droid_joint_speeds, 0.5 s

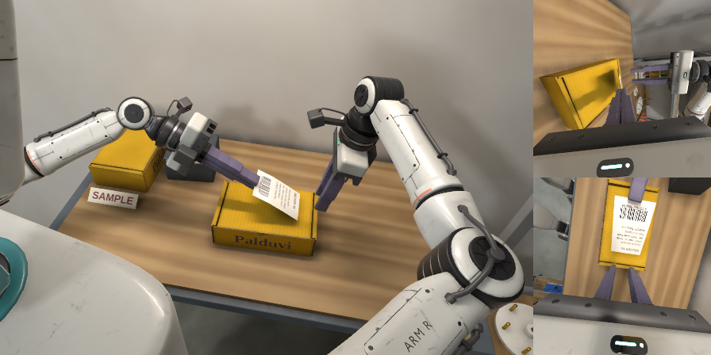R joints 85 34 -77 69 94 -93 -68, 563 -193 933, -5 20 -98, 97 24 0, 30. L joints 52 28 -50 90 95 -57 50, 530 -48 958, 13 -88 -47, 11 -46 88, 0. Torso joints 342. Base. Camera 22 -256 1517, 67 23 -71, 36 -93 4

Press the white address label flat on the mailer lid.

[-0.06, -0.11, 0.00, 0.12, -0.05, 0.07, 0.22, 0.77, -0.21, 0.07, 0.03, -0.05, 0.05, 0.05, -0.26, 1.00, 0.000, 0.000, 0.000, 0.000]
